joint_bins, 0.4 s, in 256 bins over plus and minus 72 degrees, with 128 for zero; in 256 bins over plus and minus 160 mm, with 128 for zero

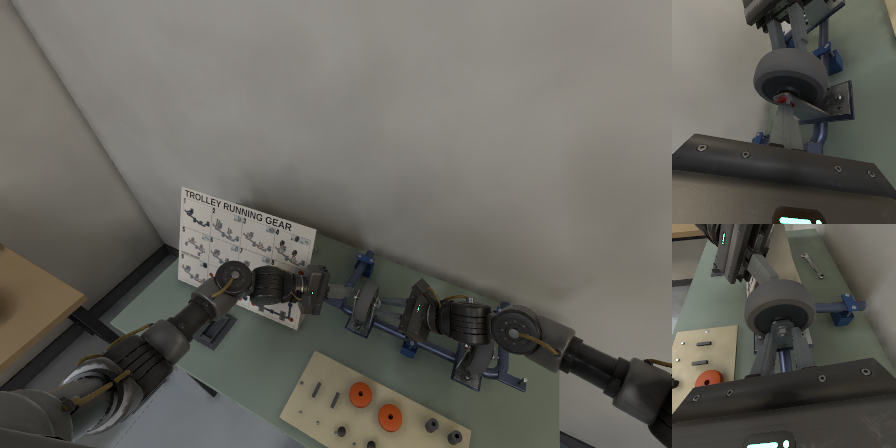R joints 39 35 -74 95 -21 -10 35, 505 -46 138, 33 76 -56, 94 -29 16, 23. L joints 23 19 -32 75 -51 2 134, 534 40 136, 28 -89 -37, -55 17 -82, 0. Torso joints 927. Base. Camera 130 13 817, 68 10 -73, 15 -99 0

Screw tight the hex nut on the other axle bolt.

108 123 119 129 193 122 38 53 128 128 128 128 128 128 128 0 128 128 128 128
